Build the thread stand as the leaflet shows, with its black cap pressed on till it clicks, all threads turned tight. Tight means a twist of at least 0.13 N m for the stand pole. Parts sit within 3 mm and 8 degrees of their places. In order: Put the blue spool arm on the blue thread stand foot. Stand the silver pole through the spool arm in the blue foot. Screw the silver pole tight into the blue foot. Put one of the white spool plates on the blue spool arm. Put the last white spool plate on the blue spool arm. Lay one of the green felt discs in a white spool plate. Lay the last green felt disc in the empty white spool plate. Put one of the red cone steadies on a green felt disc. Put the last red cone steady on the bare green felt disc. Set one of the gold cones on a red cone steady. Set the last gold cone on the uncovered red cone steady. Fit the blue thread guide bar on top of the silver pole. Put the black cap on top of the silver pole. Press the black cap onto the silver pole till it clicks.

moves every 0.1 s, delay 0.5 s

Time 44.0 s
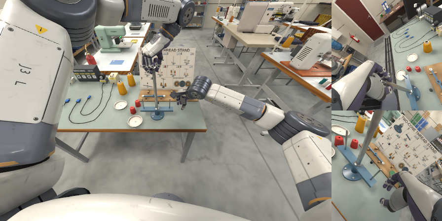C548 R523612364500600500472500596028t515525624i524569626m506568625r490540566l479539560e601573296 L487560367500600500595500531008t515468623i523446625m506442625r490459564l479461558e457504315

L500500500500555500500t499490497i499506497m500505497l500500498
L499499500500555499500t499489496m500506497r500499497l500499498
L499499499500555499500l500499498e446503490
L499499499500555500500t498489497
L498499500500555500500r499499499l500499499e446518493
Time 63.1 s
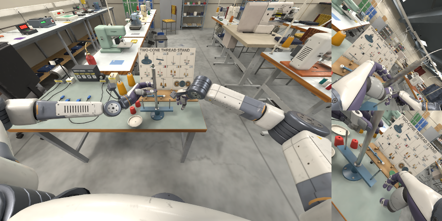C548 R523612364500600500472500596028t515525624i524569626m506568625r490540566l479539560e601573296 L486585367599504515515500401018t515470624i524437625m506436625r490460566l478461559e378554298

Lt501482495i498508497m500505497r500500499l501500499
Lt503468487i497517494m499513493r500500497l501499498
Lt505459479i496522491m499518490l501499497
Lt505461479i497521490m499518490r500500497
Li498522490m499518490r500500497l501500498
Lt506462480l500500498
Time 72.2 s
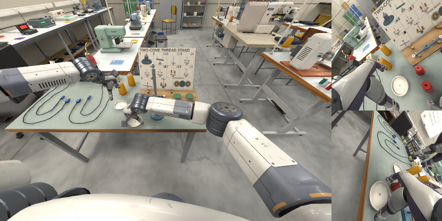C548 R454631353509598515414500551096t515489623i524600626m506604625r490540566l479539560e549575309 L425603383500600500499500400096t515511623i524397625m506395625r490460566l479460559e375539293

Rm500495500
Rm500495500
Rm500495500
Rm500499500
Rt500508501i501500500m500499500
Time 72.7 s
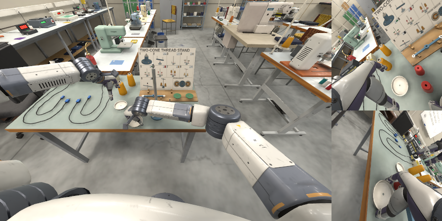C548 R454634353509598515414500551087t515495624i523598627m506596625r490540566l479539560e549577308 L425603383500600500499500400096t515511623i524397625m506395625r490460566l479460559e375539293

Rt500514502i500497501m500496500r500500498l501500498
Rt500517502i500495501m500493500r500500497
Rt500513502m500490500r500500497l501500497
Rt500512501m500488499r500500497
Rr500500497l501500497
Rr500500497
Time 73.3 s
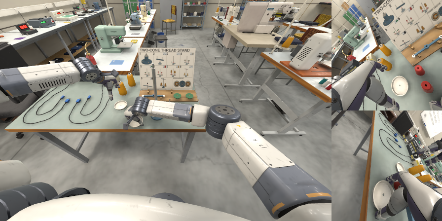C548 R454634353509598515414500551086t515496624i524601626m506593625r490540566l479539560e549577308 L425603383500600500499500400096t515511623i524397625m506395625r490460566l479460559e375539293

Rt499512501r500500497l500500498
Rr500501497l500500498
R500499500
R500494500l500501498
R500487499
R503478492500502500500r499501499
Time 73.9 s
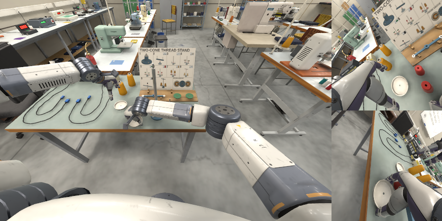C548 R454634353509598515414500551082t516499625i523597627m506594625r491540560l480539555e549577308 L425603383500600500499500400096t515511623i524397625m506395625r490460566l479460559e375539293

R507471483500503500500
R513468475500504500500t498512501r499501499l500501499
R519467472500506500500e524489503
R527467477500508500500
R535468485499508499500t499512501r500502499l500501500
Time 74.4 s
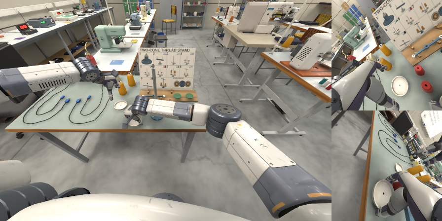C548 R454631353509598515414500551082t515499625i524597627m506594625r491541557l479540552e551574309 L425603383500600500499500400096t515511623i524397625m506395625r490460566l479460559e375539293

R540472498499508499500
R543476508499508499500
R545478512499509500500
R545478510500509500500e536491493
R546478506500511500500
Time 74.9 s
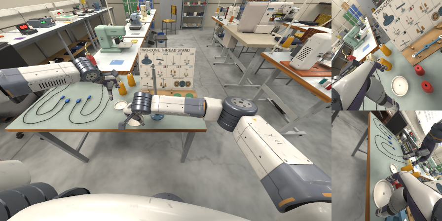C548 R464613341510598515420499560082t515499625i524597627m506594625r490542556l478541551e564567311 L425603383500600500499500400096t515511623i524397625m506395625r490460566l479460559e375539293

R546479503500511499500
R545484508500510499500
R542489518499510499500
R530494533499510500500
R517498543500509500500
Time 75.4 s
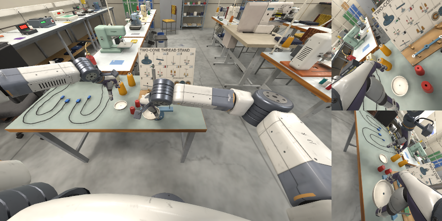C548 R485602343512598513429499571082t515499625i524597627m506594625r490543556l478542551e579562308 L425603383500600500499500400096t515511623i524397625m506395625r490460566l479460559e375539293

R503504541500507500500
R496507534500505499500
R495507522
R497505512501501500500
R499503506
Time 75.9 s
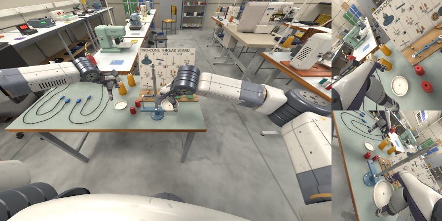C548 R507594353514599510445500584082t515499625i524597627m506594625r490543556l478542551e592557304 L425603383500600500499500400096t515511623i524397625m506395625r490460566l479460559e375539293

hold
hold
hold
R500500500
hold
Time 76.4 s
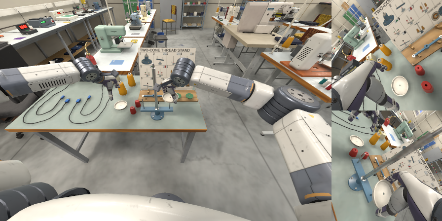C548 R507597366516598508451500587082t515499625i524597627m506594625r490543556l478542551e587558306 L425603383500600500499500400096t515511623i524397625m506395625r490460566l479460559e375539293

hold
R499501500
R498502499
R499502499
R500502499
R500504500
R500506500
R500505500
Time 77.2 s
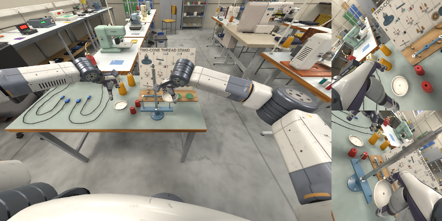C548 R507598367515598509451500587082t515499625i524597627m506594625r490543556l478542551e587558306 L425603383500600500499500400096t515511623i524397625m506395625r490460566l479460559e375539293

R500503500
hold
hold
R500500500
hold
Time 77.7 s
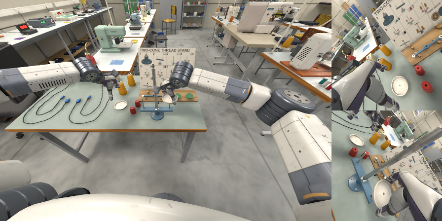C548 R507600366515598509451500587082t515499625i524597627m506594625r490543556l478542551e587559306 L425603383500600500499500400096t515511623i524397625m506395625r490460566l479460559e375539293

R500502500
R500510500
R500519500
R500527500e501518497
R500531500
R500530499
R500525499t500508501i500500501m500491500
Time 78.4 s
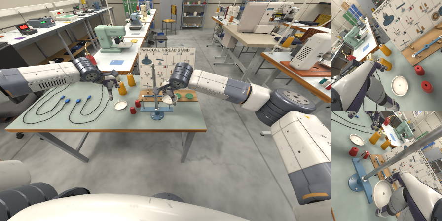C548 R506602367515598509451500587082t514499625i524597627m506594625r490543556l478542551e587560306 L425603383500600500499500400096t515511623i524397625m506395625r490460566l479460559e375539293

R500517500t500503500m500497500
R500509500t500499500i500501500m500501500
R500504500t500497500i500503499m500503500
Rt500496500i500504499m500505500
Rt500495499i500506498m500509500r500498504l501498502
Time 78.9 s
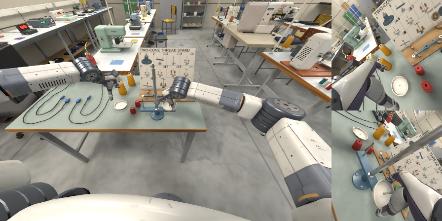C548 R507616366515598509451500587082t514499625i524598627m506594625r490543556l478542551e587568305 L425603383500600500499500400096t515511623i524397625m506395625r490460566l479460559e375539293

R500500500i500506498m500507500l500499503
R500499500t501497499i500503499r500498507l501498505 L500501501
R500493500r500500504l500500504 L499510502
R500485500r500500502l500500502 L498521504
R501474502500501500500r500500502l500500502 L496534507
